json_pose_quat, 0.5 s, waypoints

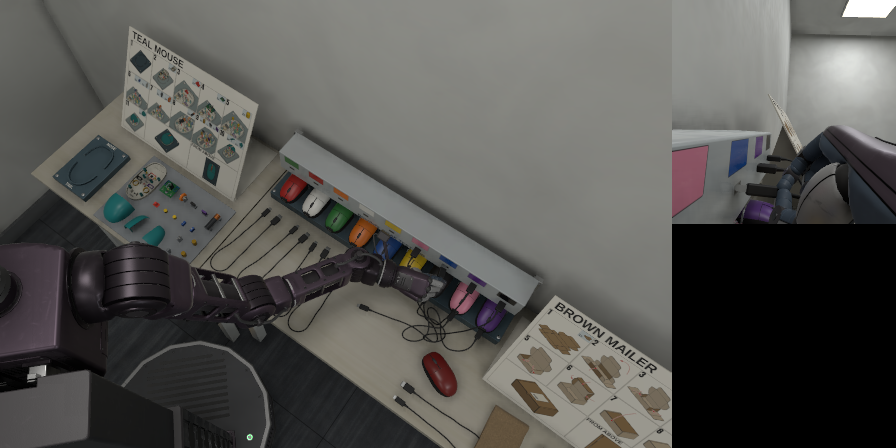R 122 -726 133, 2 -84 -54, -72 -39 57, 0, tips 13 35 91, 16 43 92, 5 38 54, -9 36 48, -18 34 44. Base. Camera -247 -398 1293, 43 -9 -90, -16 -99 2
{"arm": {"position": [0.122, -0.726, 0.133], "rotation": [0.437, 0.809, -0.341, 0.198], "gripper": 0.000, "thumb": [0.013, 0.035, 0.091], "index": [0.016, 0.043, 0.092], "middle": [0.005, 0.038, 0.054], "ring": [-0.009, 0.036, 0.048], "little": [-0.018, 0.034, 0.044]}, "base": [0.000, 0.000, 0.000]}

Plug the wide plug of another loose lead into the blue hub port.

{"arm": {"position": [0.122, -0.730, 0.133], "rotation": [0.462, 0.799, -0.332, 0.195], "thumb": [0.015, 0.040, 0.088], "index": [0.017, 0.037, 0.089], "middle": [0.005, 0.038, 0.055], "ring": [-0.009, 0.036, 0.049], "little": [-0.017, 0.034, 0.045]}}
